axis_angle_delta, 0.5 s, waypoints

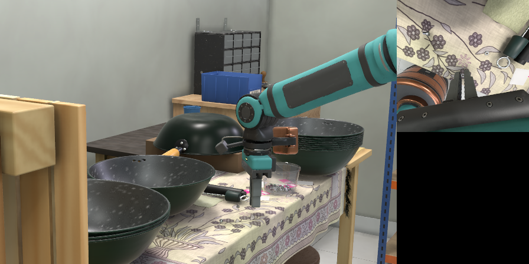R 647 358 34, 0 0 -100, 100 -9 0, 8. Camera -719 845 492, 95 -24 -20, -24 -97 2

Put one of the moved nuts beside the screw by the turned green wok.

position: -2.3 6.5 -1.4; rotation: 0.87 0.33 0.38 0.1; gripper: 0.7
